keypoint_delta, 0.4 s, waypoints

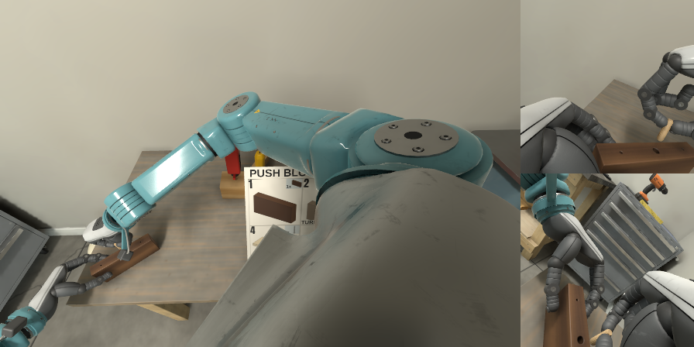R -375 536 213, -8 100 3, -100 -8 0, 0, tips 17 35 106, 19 53 108, 6 45 63. L -414 579 169, 70 49 51, 60 -2 -80, 35, tips 15 -22 124, 21 -72 126, 4 -72 125. Base. Head -55 49. Camera 629, 0 76 65, 100 0 0

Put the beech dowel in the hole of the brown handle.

R501507489498500504498499504t501505498i501495497m500500501 L500500500503500496497500503t500500500i499500500m500500500
